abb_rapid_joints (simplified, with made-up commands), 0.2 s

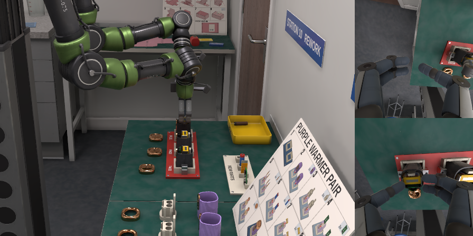R joints -36 9 81 37 -68 116, 431 113 77, -1 3 -100, 4 -100 -3, 33, tips 0 -26 130, 12 25 131, -12 25 131. L joints 23 -3 103 42 -109 80, 429 291 127, 4 -2 -100, 5 -100 2, 17, tips 0 17 129, 12 -16 130, -12 -16 130. Torso joints 741. Base. Camera 410 -1377 706, 0 92 -39, 100 1 1
T_ROB_R: MoveAbsJ [-35.7,8.6,81.1,37.1,-68.3,115.9], v10, fine, tool0;
T_ROB_R: g_MoveTo 33.2;
T_ROB_R: Set_thumb [0.0,-25.8,129.8];
T_ROB_R: Set_index [11.5,24.5,130.7];
T_ROB_R: Set_middle [-11.5,24.5,130.8];
T_ROB_L: MoveAbsJ [23.4,-2.6,102.6,41.7,-109.3,79.6], v10, fine, tool0;
T_ROB_L: g_MoveTo 16.6;
T_ROB_L: Set_thumb [0.0,17.3,129.1];
T_ROB_L: Set_index [11.5,-16.3,130.5];
T_ROB_L: Set_middle [-11.5,-16.5,130.3];
Set_torso [741.3];
Set_base [0.0,0.0,0.0];

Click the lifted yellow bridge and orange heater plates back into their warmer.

T_ROB_R: MoveAbsJ [-34.6,8.0,82.9,37.2,-70.0,115.7], v40, fine, tool0;
T_ROB_R: g_MoveTo 33.3;
T_ROB_R: Set_thumb [0.0,-25.7,129.7];
T_ROB_R: Set_index [11.5,24.1,130.6];
T_ROB_R: Set_middle [-11.5,24.2,130.6];
T_ROB_L: g_MoveTo 16.5;
T_ROB_L: Set_thumb [0.0,17.3,129.0];
T_ROB_L: Set_index [11.5,-16.4,130.4];
T_ROB_L: Set_middle [-11.5,-15.9,130.0];
Set_base [-0.1,-0.1,0.0];
